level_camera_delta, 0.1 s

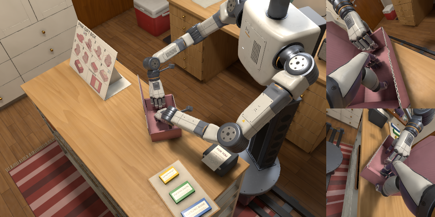R -100 1221 1066, -1 100 3, 20 3 -98, 22, tips 16 32 123, 21 69 125, 4 69 125, -12 67 121, -28 67 109. L -68 1236 929, -1 100 0, 40 0 -92, 53, tips 14 -13 124, 20 -80 125, 4 -81 125, -13 -82 122, -27 -85 109. Base. Camera 2092, -6 77 64, 100 7 0

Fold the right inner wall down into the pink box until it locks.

R499505504501500500485t501512496i500491498m500495499r500498500l500500500 L502509499500500499502t501500501i500498500m500499501r500500500l500500500 B500500500
